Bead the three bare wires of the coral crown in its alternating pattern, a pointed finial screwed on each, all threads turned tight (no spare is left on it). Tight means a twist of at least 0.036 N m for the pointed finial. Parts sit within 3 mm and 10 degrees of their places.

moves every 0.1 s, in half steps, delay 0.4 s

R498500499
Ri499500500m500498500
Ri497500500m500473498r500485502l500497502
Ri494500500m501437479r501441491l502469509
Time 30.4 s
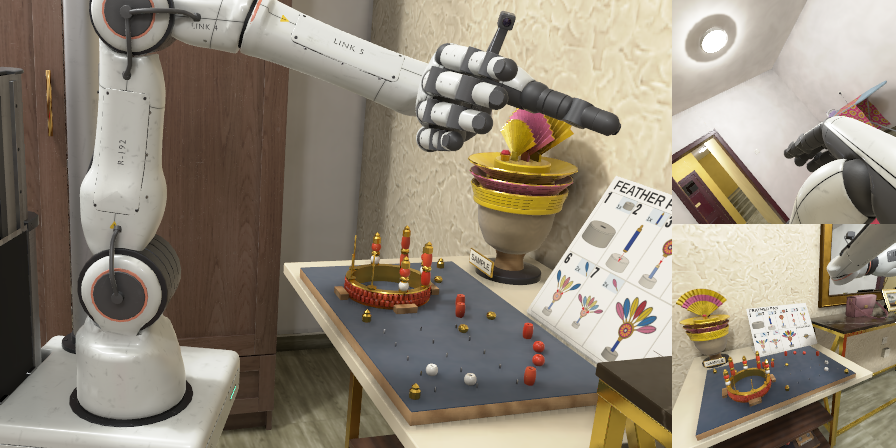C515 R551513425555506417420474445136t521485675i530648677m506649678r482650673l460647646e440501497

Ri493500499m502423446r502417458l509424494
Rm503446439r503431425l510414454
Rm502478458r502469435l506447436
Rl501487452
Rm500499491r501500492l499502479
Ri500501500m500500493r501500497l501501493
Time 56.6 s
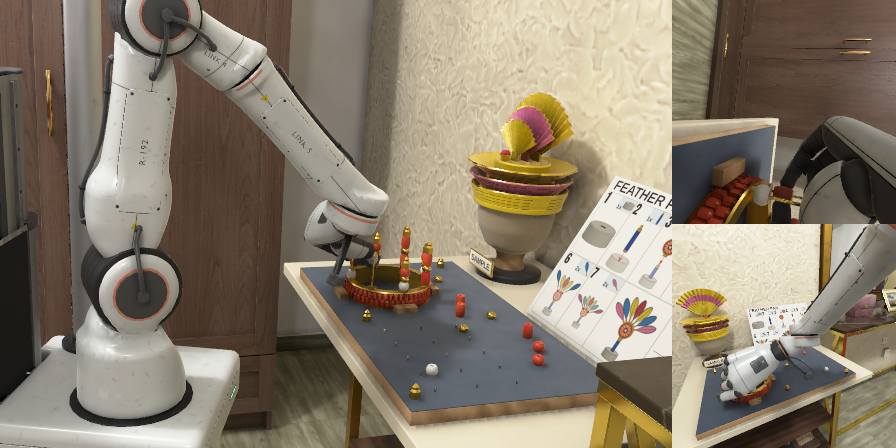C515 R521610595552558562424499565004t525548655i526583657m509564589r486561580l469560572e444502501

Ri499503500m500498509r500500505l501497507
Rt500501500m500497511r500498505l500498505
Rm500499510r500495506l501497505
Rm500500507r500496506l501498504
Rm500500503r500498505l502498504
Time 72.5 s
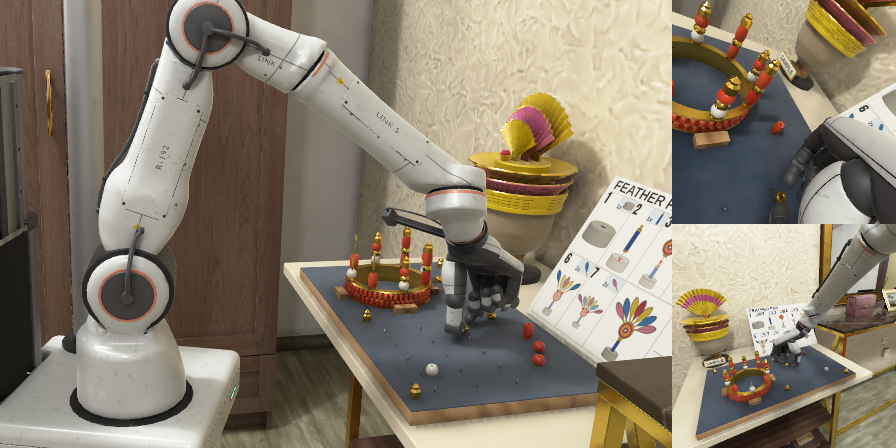C515 R565622544504600497555501583012t524543655i525590656m509562605r486557593l470556584e461505501

Rt500504500i501495500
Rt500502500i500495500
Rt500502500i500495500
Rt500503500i500495500
Rt500503500i501495500
Rt500499500i500498500
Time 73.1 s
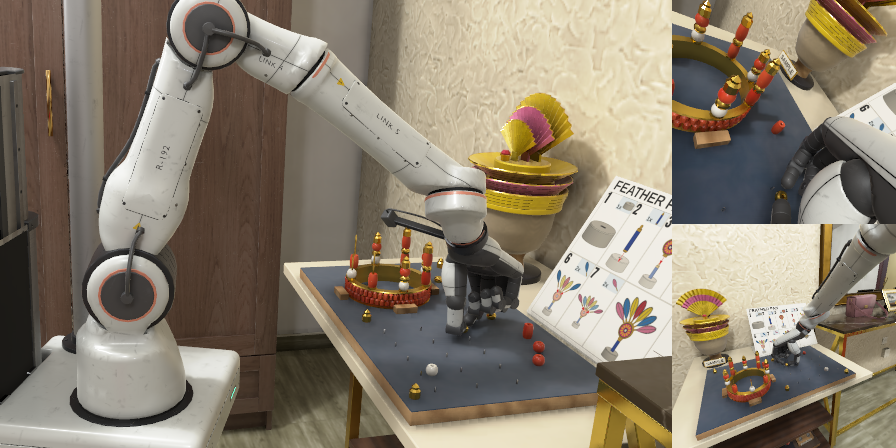C515 R565622544504600497555500583004t525548655i526585657m509562605r486557593l470556584e461505501

Rt500501499i500498499m500500499
Rt500503498i500497497m500500496r500500496l500500496
Rm500500495
Rt501505499i501496499m500500495r500500496
Rm500500495r500500496l501501497
Rm500500496r500500496l501501497
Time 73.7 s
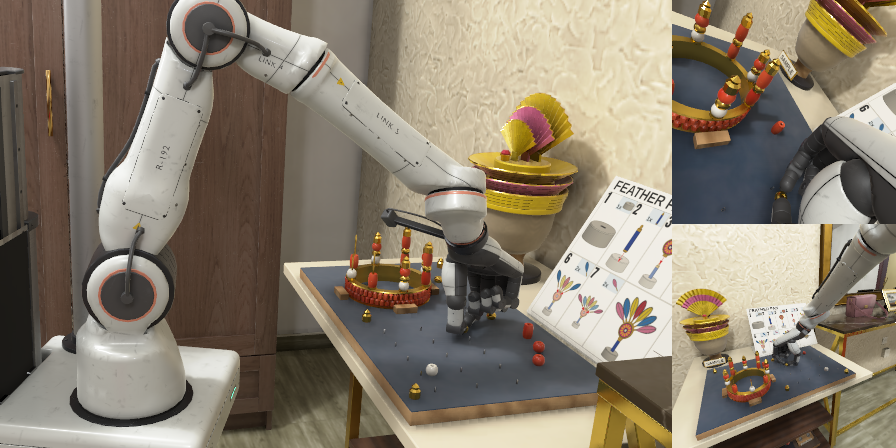C515 R565622544504600497555500583001t524549655i526580657m509562604r486557593l470556584e461505501

Rt500504498m500500496r500501496l501501497
Rm500500496r500501496l500501497
R498498499
R498492499m500501497r499501497l500501498
R498482499
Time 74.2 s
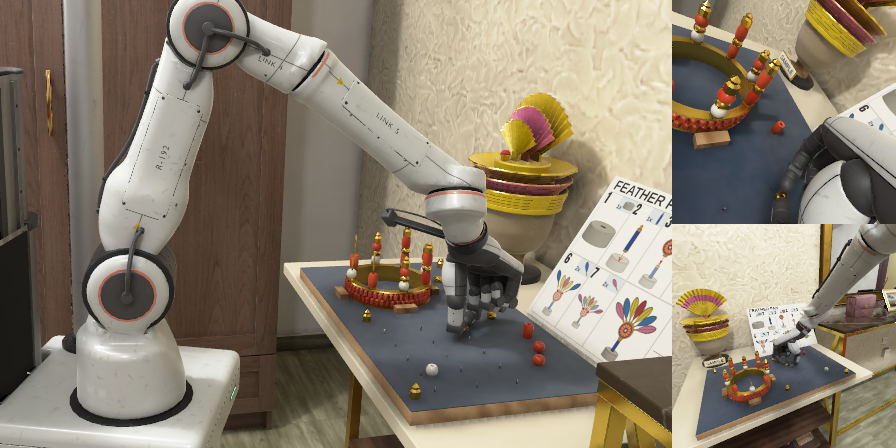C515 R565622544504600497555500583001t525549655i526580657m509562596r486557586l470557578e461505501

R498466499r499502498
R498450499
R496432502
R488416506
R470418520
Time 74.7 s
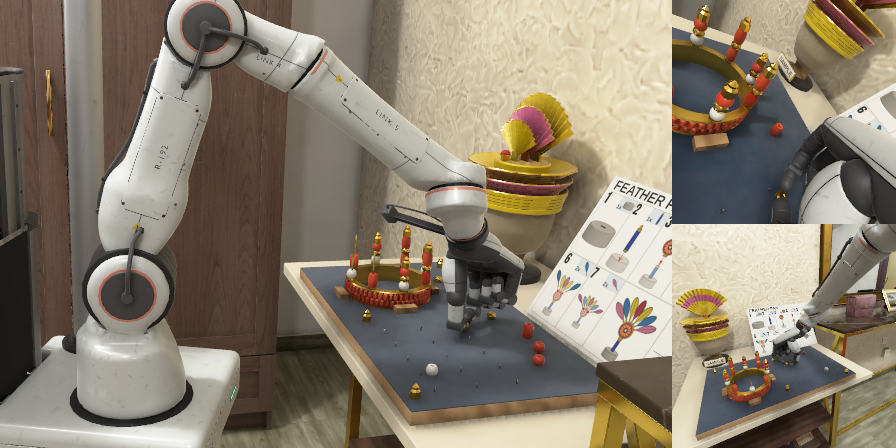C515 R565619544504600497555500583001t524549655i526580657m509563592r486559582l469559574e459504501

R446434537
R425456552
R420468556502498501500
R418474559
R418478559502498501500
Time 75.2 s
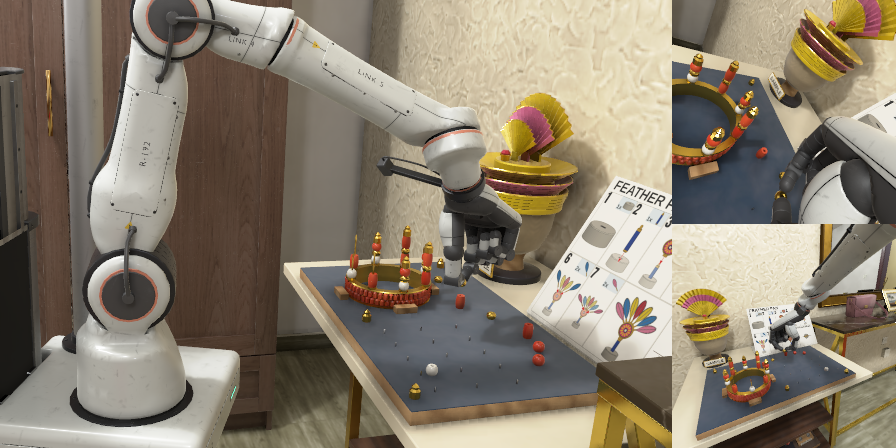C515 R558599549504600497555500583001t524549655i526580657m509563592r486560581l469559574e446502499

R418478559
R419476557
R419478557502498501500
R419482557
R434502546
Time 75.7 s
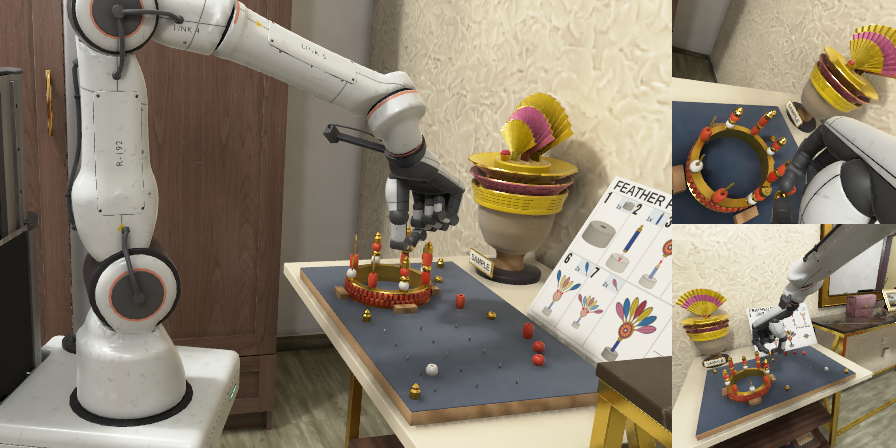C515 R537592565504600497555500584001t524549655i526580657m509563592r486560581l469559574e430502494

R461538526
R485558511
R496548502
R500526497
hold
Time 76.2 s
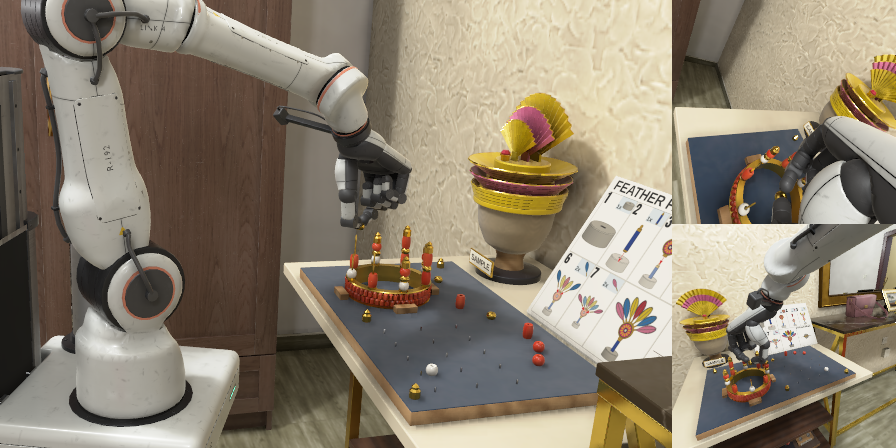C515 R519592579505600498554499584001t524549655i526580657m509563592r486560581l469559574e424503487

hold
hold
hold
hold
R501500498
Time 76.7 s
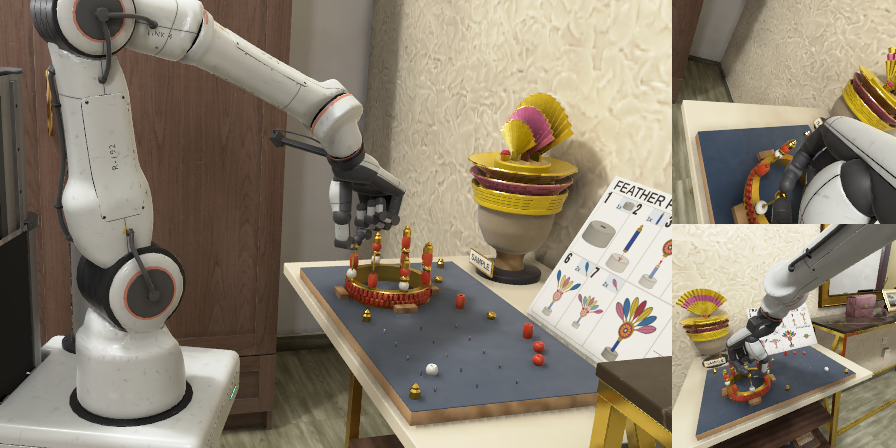C515 R518600579504600498554499584001t524549655i526580657m509563592r486560581l469559574e426503488

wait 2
Rt501504498
hold
R500500497
R500506497
R498512499
R498516499
